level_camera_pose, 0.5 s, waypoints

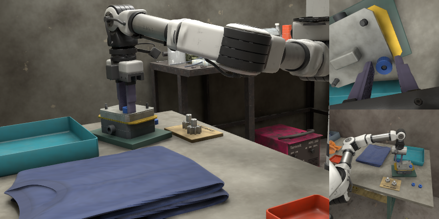R -109 227 1071, -1 100 1, 56 1 -83, 34. Base. Camera 328, -1 22 98, 100 6 0
R473557518499600501556501417034 B500500500

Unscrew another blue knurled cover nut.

R473557518499600501556501417000
